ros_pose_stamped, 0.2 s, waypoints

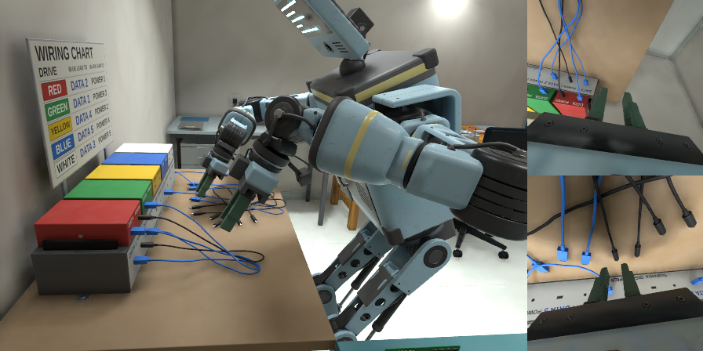R 533 -87 860, 48 12 -87, -23 97 0, 23. L 450 390 1003, 49 1 -87, 0 100 1, 28. Base. Camera 458 948 1288, -11 -93 -34, -99 10 5
right_pose: {position: {x: 0.5328, y: -0.0870, z: 0.8604}, orientation: {x: -0.112, y: 0.960, z: 0.031, w: 0.255}}
right_gripper: {position: 0.0228}
left_pose: {position: {x: 0.4504, y: 0.3904, z: 1.0031}, orientation: {x: 0.002, y: 0.967, z: 0.003, w: 0.255}}
left_gripper: {position: 0.0278}
base: {forward: 0.0000, left: 0.0000, turn_left: 0.000}

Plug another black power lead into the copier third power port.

right_pose: {position: {x: 0.5352, y: -0.0833, z: 0.8364}, orientation: {x: -0.126, y: 0.959, z: 0.034, w: 0.251}}
left_pose: {position: {x: 0.4505, y: 0.3901, z: 1.0023}, orientation: {x: 0.002, y: 0.967, z: 0.003, w: 0.254}}
base: {forward: 0.0004, left: 0.0000, turn_left: 0.000}
